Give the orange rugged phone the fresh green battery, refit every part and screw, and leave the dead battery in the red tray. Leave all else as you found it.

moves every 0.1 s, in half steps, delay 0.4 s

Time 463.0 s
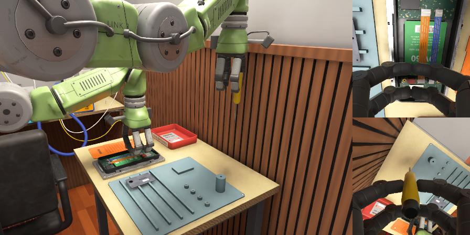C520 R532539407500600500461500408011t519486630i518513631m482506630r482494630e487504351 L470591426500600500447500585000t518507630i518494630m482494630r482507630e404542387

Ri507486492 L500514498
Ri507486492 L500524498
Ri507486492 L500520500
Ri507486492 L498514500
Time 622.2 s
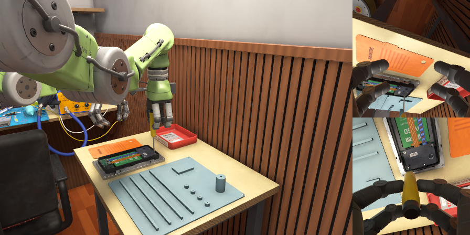C520 R486573433500600500459500591011t519486630i518513631m482506630r482494630e464520359 L443581466534590474561500579060t518538638i518462639m482461639r482538639e396535411

R482498496502386500500
R480498489500386500500
R482498488500384500500
R486498484500384500500
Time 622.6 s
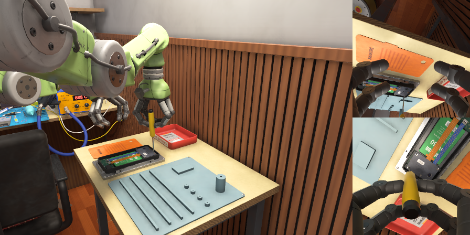C520 R482573435500600499404500529011t519486630i518513631m482506630r482494630e462517361 L443581466534590474561500579060t518538638i518462639m482461639r482538639e396535411

R488498482500384500500
R491498480500384500500
R495498478500386500500
R499498476500386500500e498492484 Le502502502
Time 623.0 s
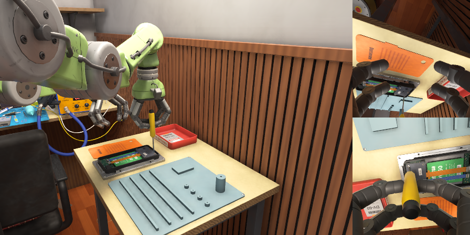C520 R478573434500600500415500448011t519486630i518513631m482506630r482494630e460518359 L443581466534590474561500579060t518538638i518462639m482461639r482538639e396535411

R505498478500384500500
R509498480500384500500
R510498482500384500500
R514498484500384500500
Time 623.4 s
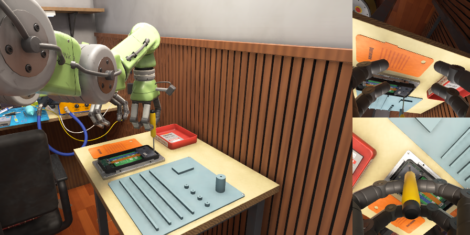C520 R477572430500600500482500402011t519486630i518513631m482506630r482494630e459518355 L443581466534590474561500579060t518538638i518462639m482461639r482538639e396535411

R516498486500388500500
R514498490500406500500
R510496494500430500500
R506498496500462500500
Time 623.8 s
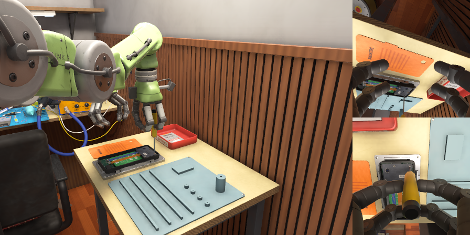C520 R479572427500600500563500422011t519486630i518513631m482506630r482494630e459517352 L443581466534590474561500579060t518538638i518462639m482461639r482538639e396535411

R502498496500486500500
hold
hold
hold
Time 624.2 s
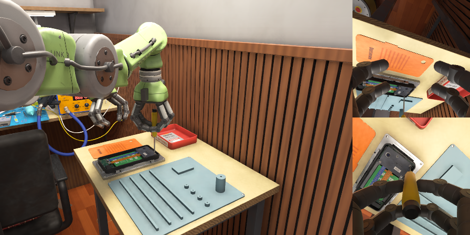C520 R481572425500600500596500472011t519486630i518513631m482506630r482494630e460514351 L443581466534590474561500579060t518538638i518462639m482461639r482538639e396535411

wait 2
R500502498
R500504500
R500504498
R500504498
R500504496
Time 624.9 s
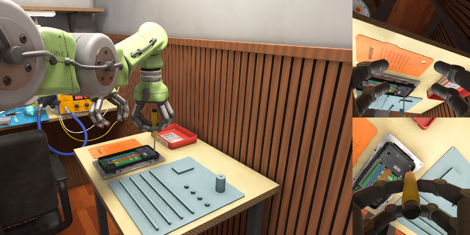C520 R482572425500600500597500475011t519486630i518513631m482506630r482494630e460514351 L443581466534590474561500579060t518538638i518462639m482461639r482538639e396536411

R500504496
hold
hold
R492500498500526500500
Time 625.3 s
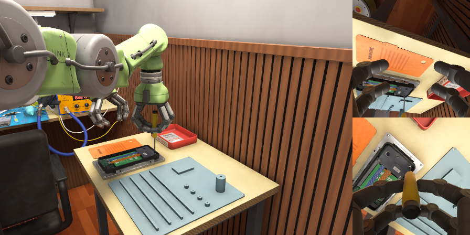C520 R482573426500600500597500475011t519486630i518513631m482506630r482494630e460514351 L443581466534590474561500579060t518538638i518462639m482461639r482538639e396535411

R486500500500556500500
R482500504500584500500
R484500508500604500500
R486500512500616500500
